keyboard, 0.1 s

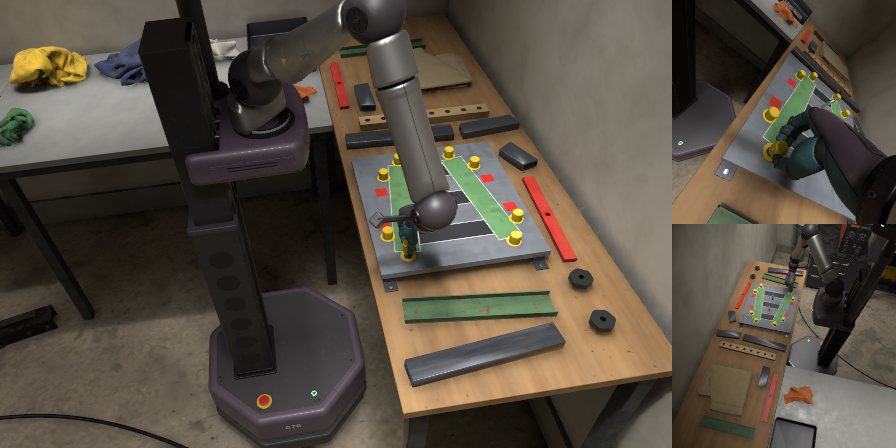R 114 881 833, 0 100 0, -11 0 99, 17, tips 16 31 124, 23 64 125, 6 62 125, -10 43 56, -22 41 51. Base. Camera 1804, -4 70 72, 100 6 0

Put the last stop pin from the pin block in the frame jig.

> f2 x15
